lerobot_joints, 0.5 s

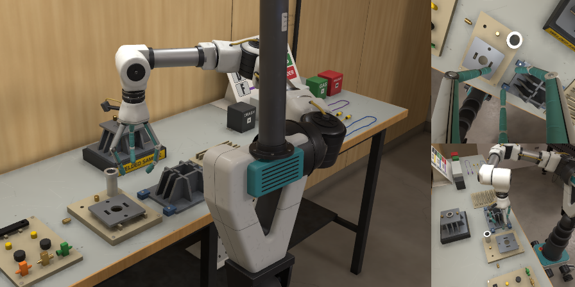R joints 107 25 -92 95 -80 91 -25, 499 12 137, 3 1 -100, 9 -100 -1, 64, tips 0 -39 200, 33 19 199, -33 19 199. Torso joints 302. Base. Camera -668 707 868, 69 -58 -44, -64 -77 2
{"j1.pos": 106.8, "j2.pos": 24.7, "j3.pos": -92.2, "j4.pos": 94.8, "j5.pos": -80.2, "j6.pos": 91.0, "j7.pos": -24.9, "grip.pos": 37, "thumb_x.pos": 0.0, "thumb_y.pos": -38.8, "thumb_z.pos": 199.7, "index_x.pos": 33.3, "index_y.pos": 19.1, "index_z.pos": 199.2, "middle_x.pos": -33.3, "middle_y.pos": 19.2, "middle_z.pos": 199.2, "t1.pos": 302.4, "forward.pos": 0.0, "left.pos": 0.0, "turn_left.pos": 0.0}

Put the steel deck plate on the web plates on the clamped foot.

{"j1.pos": 106.9, "j2.pos": 24.0, "j3.pos": -92.3, "j4.pos": 94.4, "j5.pos": -80.2, "j6.pos": 91.1, "j7.pos": -24.7, "grip.pos": 37, "thumb_x.pos": 0.0, "thumb_y.pos": -39.2, "thumb_z.pos": 199.2, "index_x.pos": 33.3, "index_y.pos": 18.8, "index_z.pos": 199.6, "middle_x.pos": -33.2, "middle_y.pos": 18.8, "middle_z.pos": 199.6, "t1.pos": 302.5, "forward.pos": 0.0, "left.pos": 1.9, "turn_left.pos": 0.0}
